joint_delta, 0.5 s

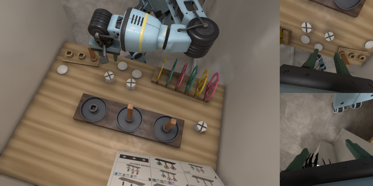R joints 47 115 21 135 -44 99 -131, 255 -337 399, 0 0 -100, 0 100 0, 110. L joints -28 94 56 124 97 -89 -87, 367 405 187, -5 -7 -100, 82 -57 0, 46. Torso joints 395. Base. Camera 464 832 834, -21 -32 -92, -91 41 7

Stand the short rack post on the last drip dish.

R499498498502498498501500 L405707520464580652635500 T502 B500500500
